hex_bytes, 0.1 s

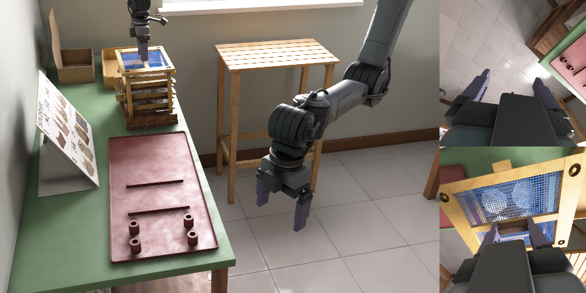R -292 686 1760, 0 100 -1, -29 1 96, 59. L 141 638 758, 0 100 0, -67 0 74, 94. Base. Camera 947, 1 53 85, 100 -2 0

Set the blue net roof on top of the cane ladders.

7FF7FD8137ED7FE7F278E800800800800800800000800800800
